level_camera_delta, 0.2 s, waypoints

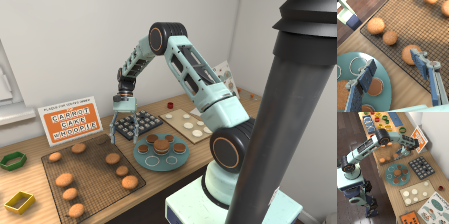R -175 539 679, 1 81 -58, -100 -1 -4, 80. Base. Camera 647, 2 50 86, 100 -3 0

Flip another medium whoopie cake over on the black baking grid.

R482508491483520501500 B500500500
